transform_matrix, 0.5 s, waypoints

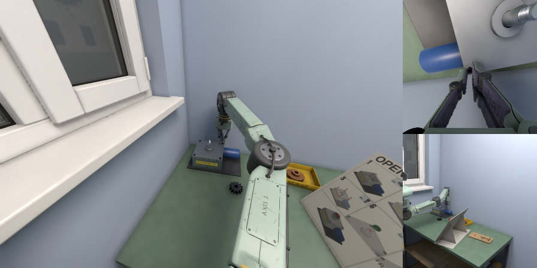R 903 107 101, 6 0 -100, 13 99 0, 8. Base. Camera 242 27 537, 82 26 -51, 30 -95 0
matrix: -0.990 0.128 0.062 0.903 0.128 0.992 -0.004 0.107 -0.062 0.004 -0.998 0.101; gripper: 0.008
base: 0.000 0.000 0.000

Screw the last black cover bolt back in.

matrix: -0.403 0.913 0.058 0.899 0.915 0.404 -0.006 0.102 -0.029 0.051 -0.998 0.100; gripper: 0.007
